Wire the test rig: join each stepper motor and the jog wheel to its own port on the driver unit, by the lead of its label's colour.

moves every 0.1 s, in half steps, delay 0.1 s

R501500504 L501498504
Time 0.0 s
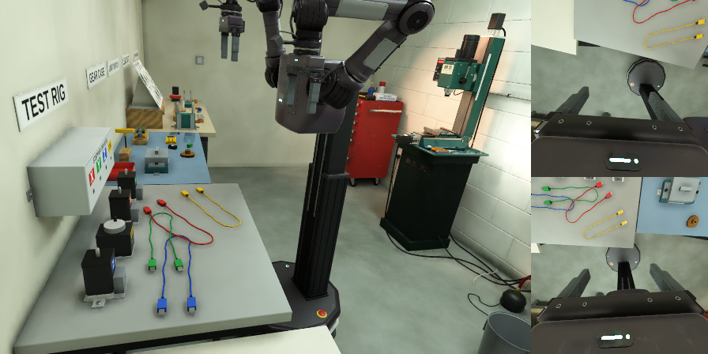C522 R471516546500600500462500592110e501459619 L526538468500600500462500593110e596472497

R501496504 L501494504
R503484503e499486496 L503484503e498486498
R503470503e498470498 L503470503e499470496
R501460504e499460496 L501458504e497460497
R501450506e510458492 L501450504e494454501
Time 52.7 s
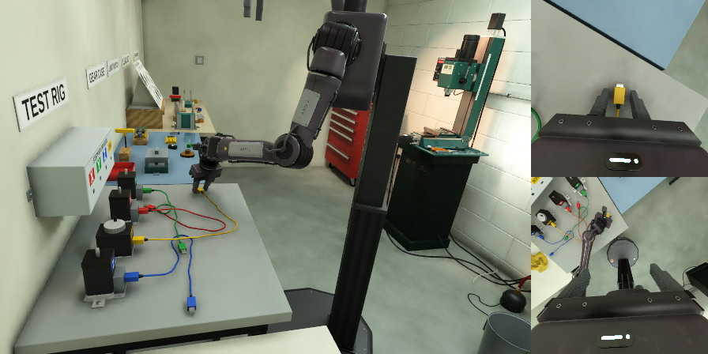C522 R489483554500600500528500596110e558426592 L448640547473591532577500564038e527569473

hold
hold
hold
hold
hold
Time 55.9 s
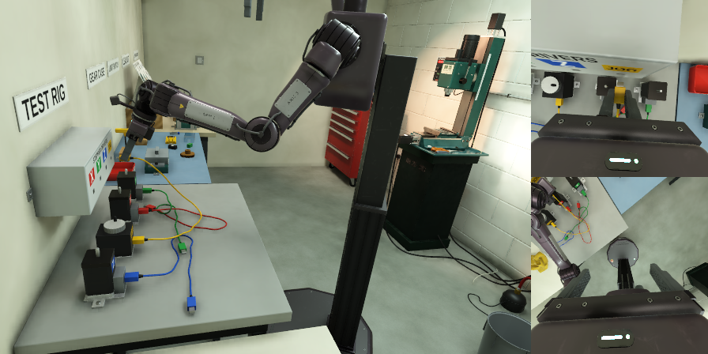C522 R489483554500600500528500596110e558426592 L400592492459591489475500597018e505558472

L505496503
hold
L505498503
hold
hold
L496496499500500498500
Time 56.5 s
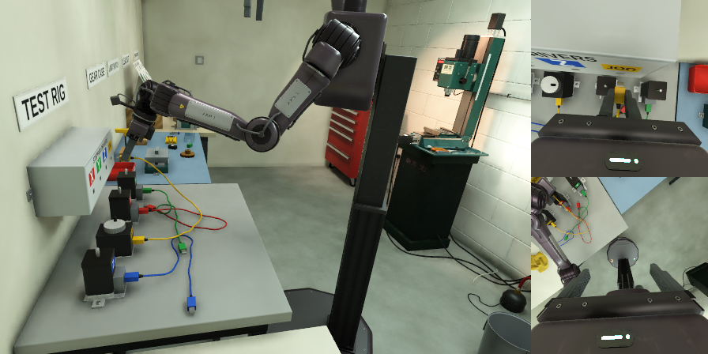C522 R489483554500600500528500596110e558426592 L400592492459591489475500597018e505558472

L489496496
L487496497
L491498496500502500500
L491496498
L491496498
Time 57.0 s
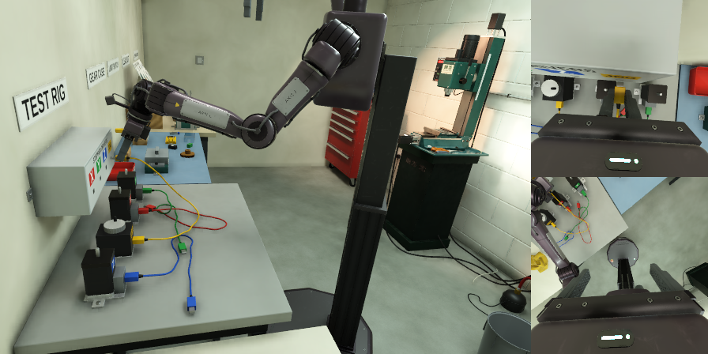C522 R489483554500600500528500596110e558426592 L396592491460591490476500597018e502556473

L489496496498500502500
L480496494
L472494492499498504500
L467494491
L465494491502498510500
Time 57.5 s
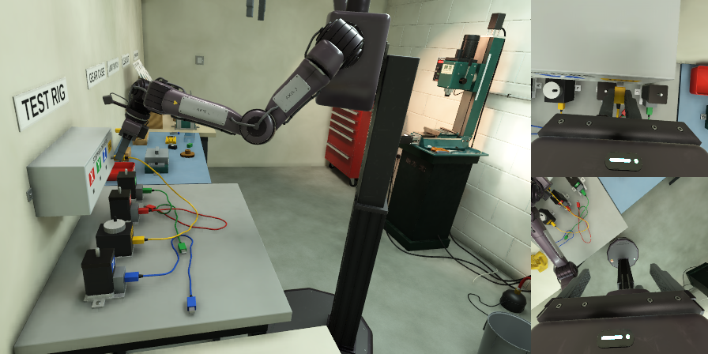C522 R491483555500600500528500596110e557426591 L396591491462592489477503597018e499553473

L467496491
L476496495502496508500
L485498497501496506500
L489498498501498506500
L491498498
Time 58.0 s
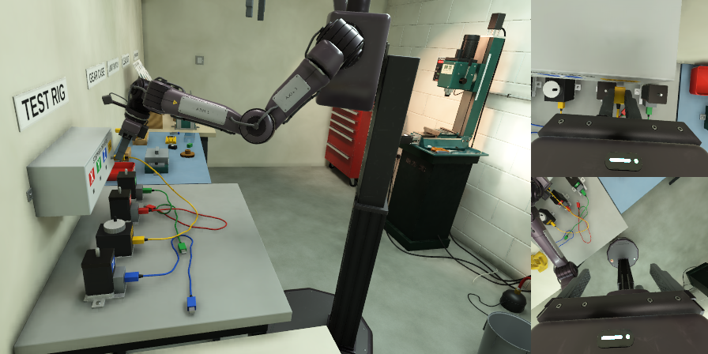C522 R490483554500600500528500596110e557426591 L396591491462592489476501597018e500555473

L491498498
hold
hold
hold
L494498499
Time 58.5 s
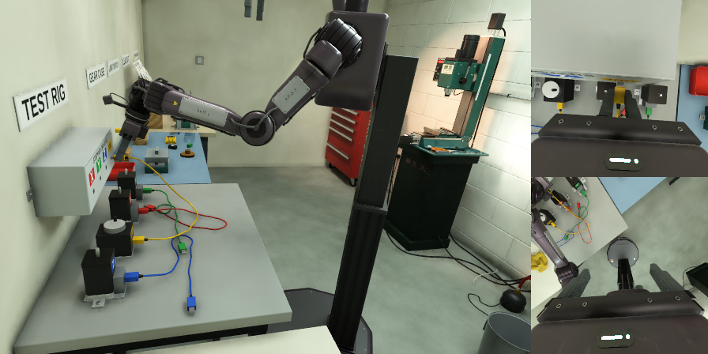C522 R490483554500600500528500596110e557426591 L396591491461591489476501597018e501555473

L498498500
L504498501
L511498504
L517498504
L522496505
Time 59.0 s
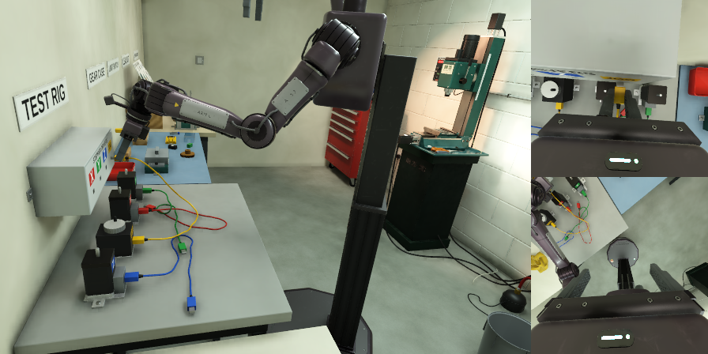C522 R489483554500600500528500596110e558426592 L398592491460591489476501597018e503557473

L518494506
L516498507
hold
hold
hold
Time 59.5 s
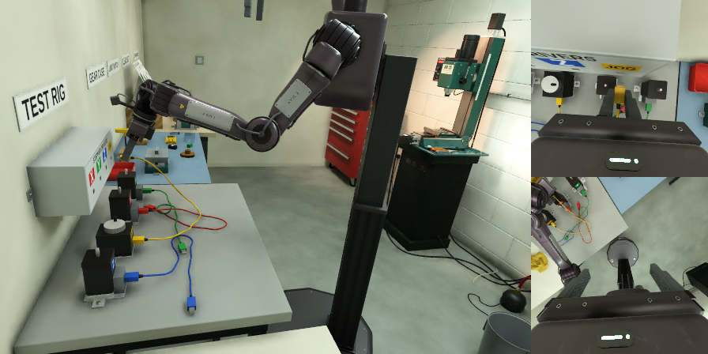C522 R489483554500600500528500596110e558426592 L400592492460591489476500597018e505558473

hold
hold
hold
hold
L504496501
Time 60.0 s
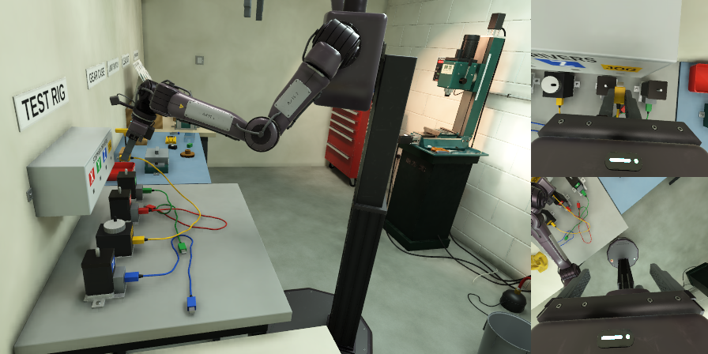C522 R489483554500600500528500596110e558426592 L400592492460591489476500597018e505558473

hold
hold
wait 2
L496496499
L489496496
L488496494
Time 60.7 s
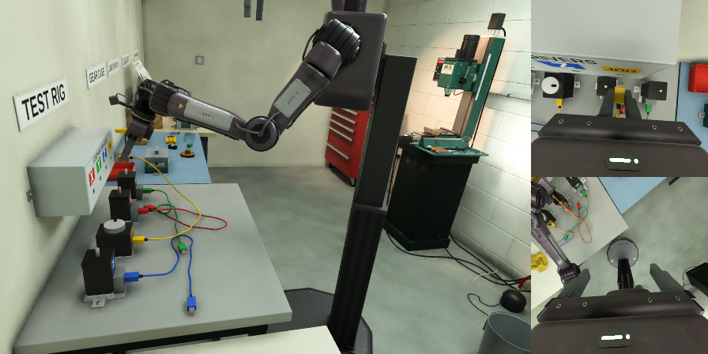C522 R489483554500600500528500596110e558426592 L398591491460591489476500597018e504557473

L491498496
L491498498
L492496500
L489494498
L483494496499500504500
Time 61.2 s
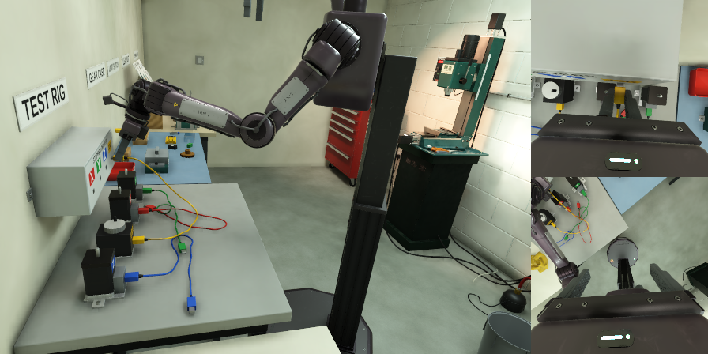C522 R490483554500600500528500596110e558426592 L396592490460591489476501597018e501555473

L478494495
L476492495
hold
L485492497
L494494499
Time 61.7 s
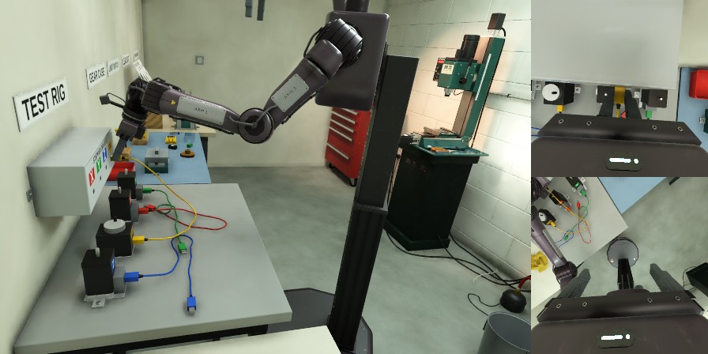C522 R490483554500600500528500596110e557426591 L394592490460591489475501597018e499553473

L502496502501502504500
L507496503500502502500
L509496504
L509496504
L509496504500500500500
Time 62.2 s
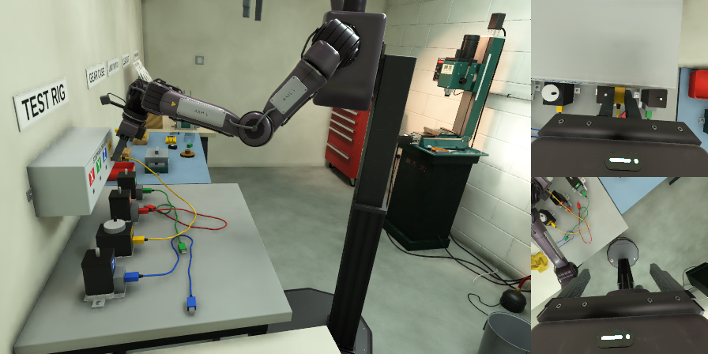C522 R489483554500600500528500596110e558426592 L394592490459591489476501597018e501555472

hold
hold
L504496501500500500500
hold
hold
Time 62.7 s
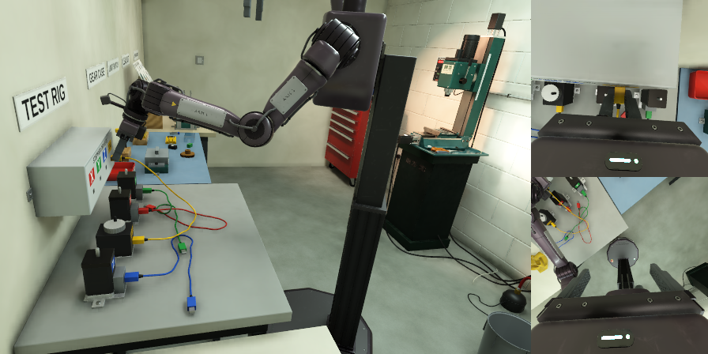C522 R489483554500600500528500596110e558426592 L394592490459591489476501597018e501555472

hold
L504496501
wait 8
L504496501500500500520
hold
hold
hold
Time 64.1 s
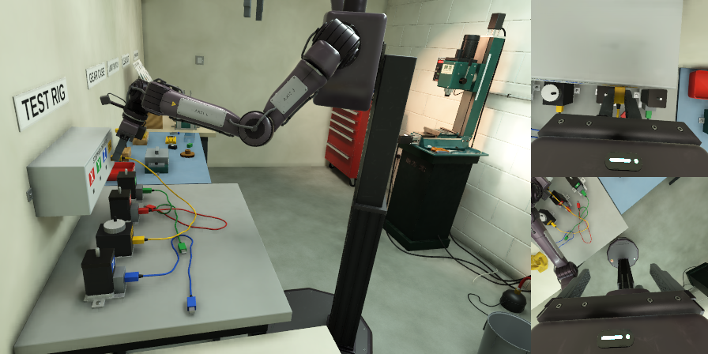C522 R489483554500600500528500596110e558426592 L394592490459591489476500597022e501555472

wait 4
L502498502
hold
L502498502
hold
hold
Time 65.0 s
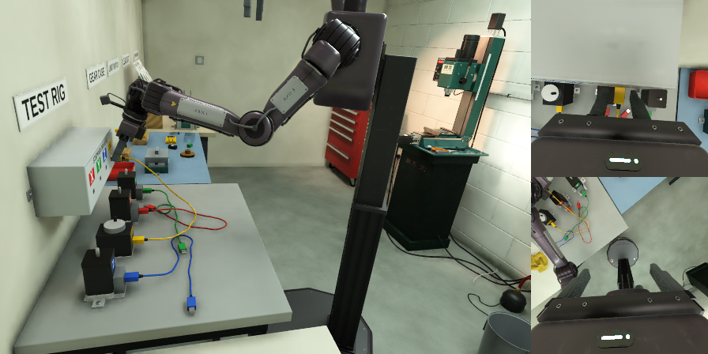C522 R489483554500600500528500596110e558426592 L394592490460591489476500597038e501555472

L524478505
L546464504500496500500
L572486482500482500500
L590518455502462498500
L593540440503436495500
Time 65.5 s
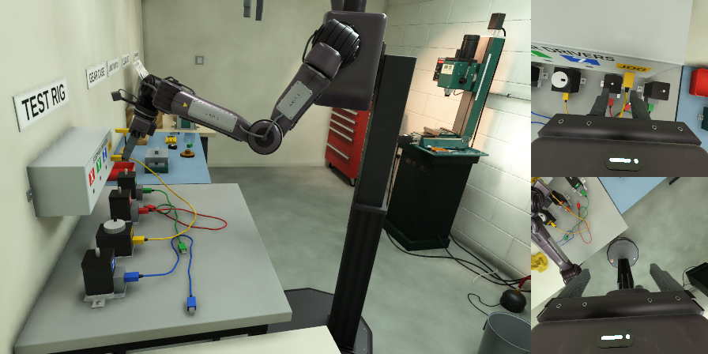C522 R489483554500600500528500596110e558426592 L408590485462591484462500592038e511562473

L588550437505414493500
L583558439505406493500
L579560441505406495500
L578562446507408496500
L578562448508408498500
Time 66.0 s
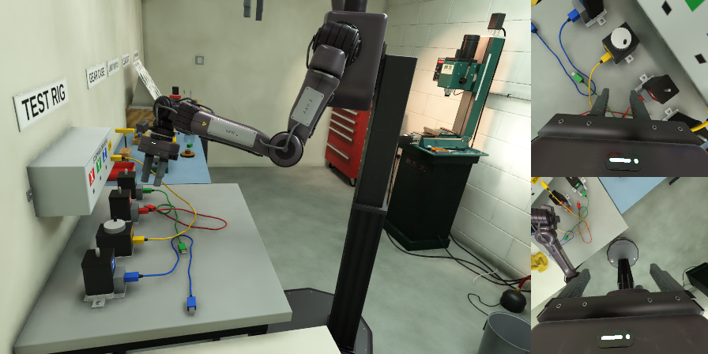C522 R489483554500600500528500596110e558426592 L430606468490594468405500531038e524566466

L577566450508408500500
L575568450508412500500
L570566454504432501500
L563562459502454502500
L546548469502476500500
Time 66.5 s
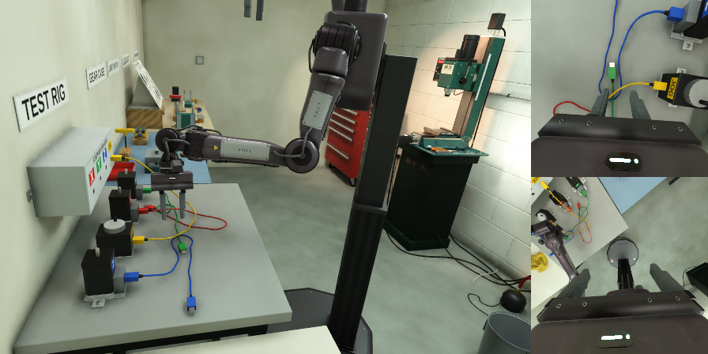C522 R489483554500600500528500596110e558426592 L451626453512596475409500459038e534569465

L531530481500494500500
L515512493
hold
L502498502
hold
L504500499
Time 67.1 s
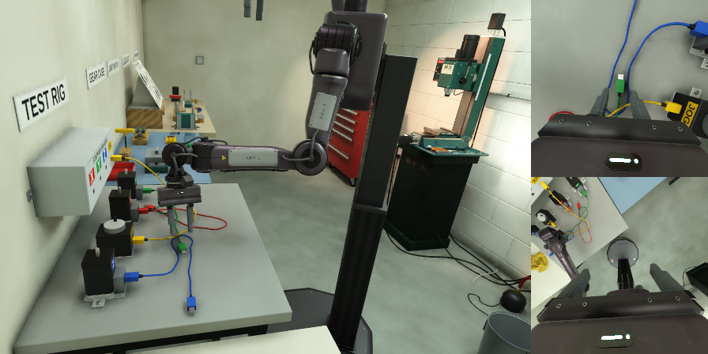C522 R489483554500600500528500596110e558426592 L453629452512596475409500458038e537570465

L506518490
L509538484
L509544486
L507536492
L504520499
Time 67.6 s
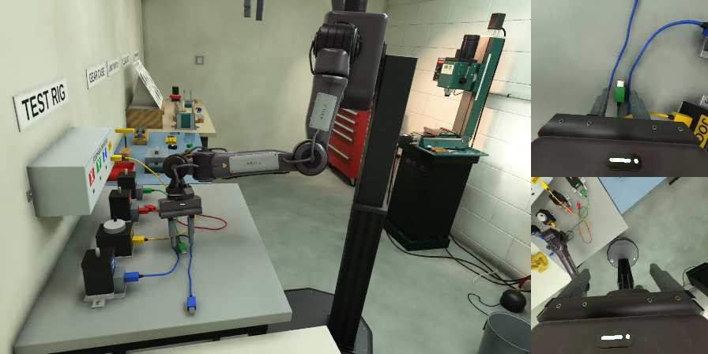C522 R489483554500600500528500596110e558426592 L455639448512596475409500458038e538570466

L502504502
hold
L502498502500500502462
hold
L502498502500500500500
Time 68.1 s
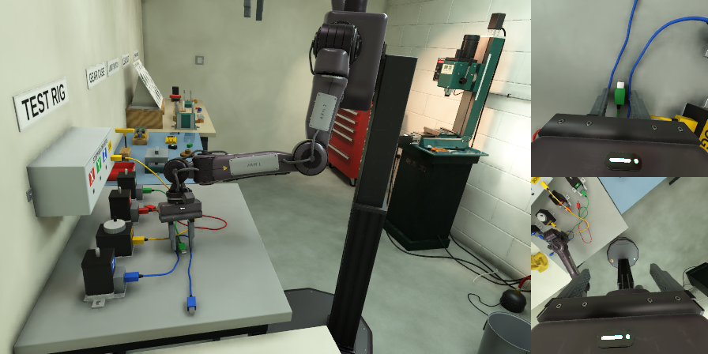C522 R489483554500600500528500596110e558426592 L455639448511596475409499458038e538570466

hold
hold
hold
hold
hold
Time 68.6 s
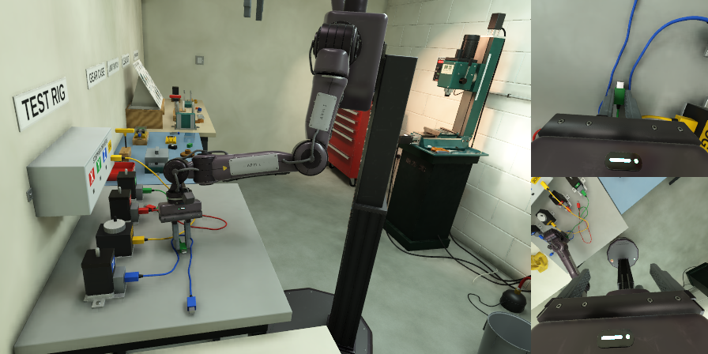C522 R489483554500600500528500596110e558426592 L455639448511596475409500458018e538570466

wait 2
L502472502
L498444502500508500500
L482420504500532500500
L467408507500560498500
L455412510498578498500
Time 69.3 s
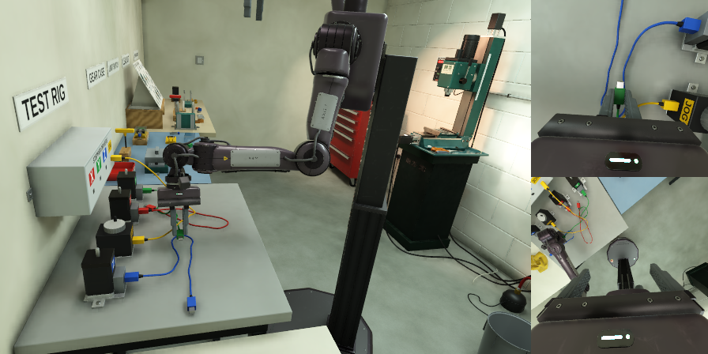C522 R489483554500600500528500596110e558426592 L450623449505596473402500482018e538569464

L448422514498588500500
L444428515500592500500
L442428515500592500500e461502535
L442430515500592500500
L439430513500590500500
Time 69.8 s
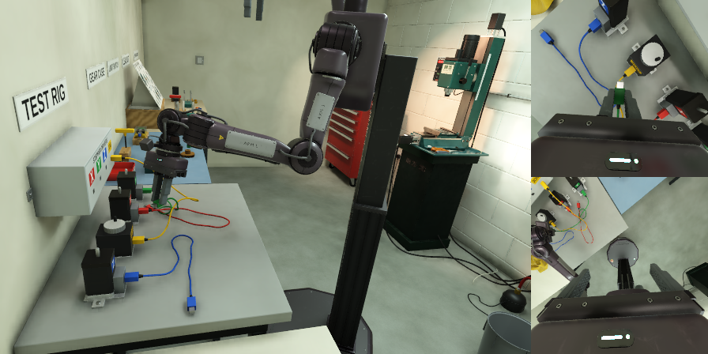C522 R489483554500600500528500596110e558426592 L434603453482596478423500564018e531569470

L439432513498588502500
L437438510498580502500
L433458503498556500500
L433478494500530500500
L447494491500514500500
